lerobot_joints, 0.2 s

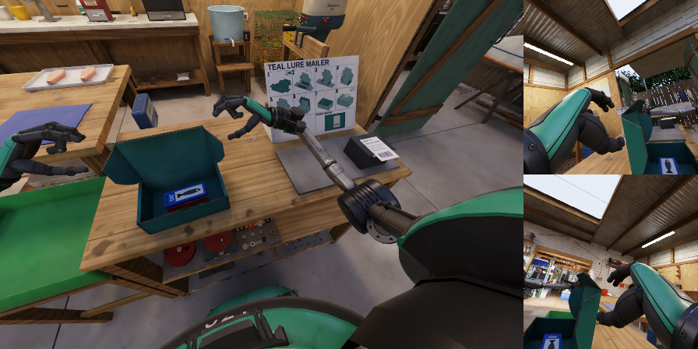R joints 41 20 -18 66 131 -77 -65, 539 -65 209, -14 93 -34, 31 37 88, 59, tips 15 10 125, 23 84 126, 6 84 125, -10 40 66, -21 39 60. L joints 35 37 -3 61 137 -91 -64, 514 275 212, -1 -94 -35, -36 33 -87, 59, tips 15 -10 124, 24 -84 126, 6 -84 125, -10 -40 66, -21 -39 60. Torso joints 286. Base. Head -18 46. Camera 111 -25 497, 60 -22 -77, -31 -95 3
{"right_j1.pos": 41.3, "right_j2.pos": 20.4, "right_j3.pos": -18.4, "right_j4.pos": 66.4, "right_j5.pos": 130.6, "right_j6.pos": -76.6, "right_j7.pos": -64.8, "right_grip.pos": 62, "right_thumb_x.pos": 15.1, "right_thumb_y.pos": 9.7, "right_thumb_z.pos": 124.7, "right_index_x.pos": 23.4, "right_index_y.pos": 84.1, "right_index_z.pos": 125.7, "right_middle_x.pos": 6.1, "right_middle_y.pos": 83.6, "right_middle_z.pos": 125.1, "right_ring_x.pos": -9.7, "right_ring_y.pos": 40.0, "right_ring_z.pos": 66.3, "right_little_x.pos": -21.2, "right_little_y.pos": 38.6, "right_little_z.pos": 59.9, "left_j1.pos": 35.2, "left_j2.pos": 36.7, "left_j3.pos": -2.8, "left_j4.pos": 61.2, "left_j5.pos": 137.3, "left_j6.pos": -91.0, "left_j7.pos": -63.7, "left_grip.pos": 62, "left_thumb_x.pos": 15.4, "left_thumb_y.pos": -9.6, "left_thumb_z.pos": 124.1, "left_index_x.pos": 23.6, "left_index_y.pos": -83.7, "left_index_z.pos": 125.5, "left_middle_x.pos": 6.1, "left_middle_y.pos": -84.2, "left_middle_z.pos": 125.5, "left_ring_x.pos": -9.8, "left_ring_y.pos": -40.4, "left_ring_z.pos": 66.3, "left_little_x.pos": -21.4, "left_little_y.pos": -38.9, "left_little_z.pos": 60.0, "t1.pos": 286.4, "forward.pos": 0.0, "left.pos": 0.0, "turn_left.pos": 0.0, "pan.pos": -18.1, "tilt.pos": 45.7}

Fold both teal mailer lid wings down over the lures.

{"right_j1.pos": 40.3, "right_j2.pos": 19.7, "right_j3.pos": -18.8, "right_j4.pos": 68.0, "right_j5.pos": 129.7, "right_j6.pos": -75.1, "right_j7.pos": -64.7, "right_grip.pos": 62, "right_thumb_x.pos": 15.3, "right_thumb_y.pos": 10.2, "right_thumb_z.pos": 124.6, "right_index_x.pos": 23.4, "right_index_y.pos": 84.0, "right_index_z.pos": 125.7, "right_middle_x.pos": 6.1, "right_middle_y.pos": 83.2, "right_middle_z.pos": 125.4, "right_ring_x.pos": -9.8, "right_ring_y.pos": 40.0, "right_ring_z.pos": 66.3, "right_little_x.pos": -21.0, "right_little_y.pos": 38.6, "right_little_z.pos": 60.0, "left_j1.pos": 33.3, "left_j2.pos": 35.3, "left_j3.pos": -2.9, "left_j4.pos": 64.7, "left_j5.pos": 136.5, "left_j6.pos": -88.3, "left_j7.pos": -63.5, "left_grip.pos": 62, "left_thumb_x.pos": 15.4, "left_thumb_y.pos": -9.5, "left_thumb_z.pos": 124.1, "left_index_x.pos": 23.6, "left_index_y.pos": -83.4, "left_index_z.pos": 124.8, "left_middle_x.pos": 6.1, "left_middle_y.pos": -84.3, "left_middle_z.pos": 125.5, "left_ring_x.pos": -10.6, "left_ring_y.pos": -40.5, "left_ring_z.pos": 65.9, "left_little_x.pos": -20.3, "left_little_y.pos": -38.9, "left_little_z.pos": 59.7, "t1.pos": 286.4, "forward.pos": 0.0, "left.pos": 0.0, "turn_left.pos": 0.0, "pan.pos": -18.1, "tilt.pos": 45.7}
